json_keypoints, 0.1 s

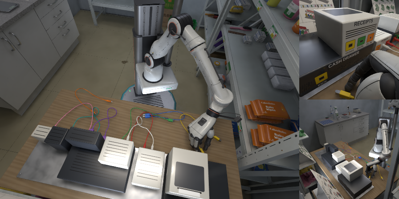R 719 101 23, 50 9 -86, 17 -98 0, 8, tips 21 45 177, 23 87 178, 8 62 106, -15 57 93, -31 56 85. Base. Camera 866 -269 810, -54 18 -82, 23 97 5
{"arm": {"points": [659.4, 89.8, 126.3, 716.4, 114.6, 22.7, 721.3, 86.6, 22.6], "thumb": [21.5, 44.9, 176.8], "index": [23.0, 87.2, 177.8], "middle": [7.8, 62.1, 106.0], "ring": [-14.5, 57.1, 93.5], "little": [-30.6, 55.6, 84.9]}, "base": [0.0, 0.0, 0.000]}

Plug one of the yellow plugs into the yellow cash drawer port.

{"arm": {"points": [659.4, 89.7, 126.5, 716.4, 114.2, 22.9, 721.2, 86.9, 22.7], "thumb": [21.4, 47.3, 176.8], "index": [24.3, 86.6, 178.2], "middle": [6.8, 62.1, 105.0], "ring": [-14.6, 57.1, 93.6], "little": [-30.2, 55.6, 85.0]}}
